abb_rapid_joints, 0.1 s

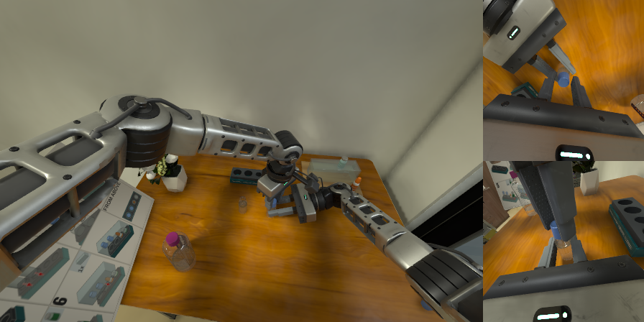R joints 33 21 -41 47 -63 78 -110, 452 -69 38, -11 96 -26, 99 11 0, 26. L joints 83 -7 -114 62 -85 66 -65, 451 -71 78, 0 1 -100, -71 70 0, 32. Torso joints 442. Base. Camera 121 5 568, 71 4 -70, 6 -100 0
T_ROB_R: MoveAbsJ [33.1,20.5,-41.2,46.7,-62.8,78.4,-110.5], vmax, fine, tool0;
T_ROB_R: g_MoveTo 26.0;
T_ROB_L: MoveAbsJ [83.1,-6.9,-114.4,62.1,-85.0,66.3,-65.3], vmax, fine, tool0;
T_ROB_L: g_MoveTo 31.5;
Set_torso [442.0];
Set_base [0.0,0.0,0.0];

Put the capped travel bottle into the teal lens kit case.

T_ROB_R: g_MoveTo 0.0;
T_ROB_L: MoveAbsJ [83.1,-6.8,-114.5,62.3,-85.1,66.2,-64.8], vmax, fine, tool0;
Set_base [0.2,0.0,0.0];
